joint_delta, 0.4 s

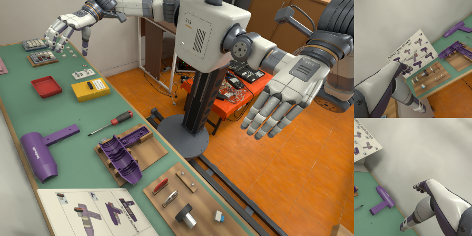R joints 76 49 -62 118 41 -63 44, 611 -130 1078, 50 10 -86, 78 37 50, 96, tips 15 -12 123, 21 106 124, 4 106 125, -13 107 122, -28 104 102. L joints 1 89 41 111 91 -95 21, 415 457 1148, 0 0 -100, -100 0 0, 96, tips 15 12 123, 21 -106 124, 4 -106 125, -13 -107 122, -28 -104 102. Torso joints 631. Base. Camera 766 497 1399, -54 -42 -73, -72 68 14

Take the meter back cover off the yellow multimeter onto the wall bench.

R481517497503573308626500t500500500i500500500r500500500l500500500 B500500500
